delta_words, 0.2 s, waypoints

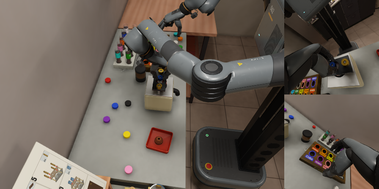R 135 646 968, -1 100 0, -99 -1 16, 73, tips 17 2 123, 28 91 125, 6 91 125, -13 40 67. L 68 663 664, -1 100 -1, -98 -1 -17, 17, tips 18 -29 123, 25 -62 124, 6 -63 124, -13 -42 57. Base. Camera 1642, -2 76 65, 100 2 0

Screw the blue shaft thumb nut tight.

R right 0 tipaway 0 open 1t500500500i500501500m500501500r500500500 L right 1 down 1 away 1 cw 16 close 1t500501500i500499500m500499500r500501501 B500500500
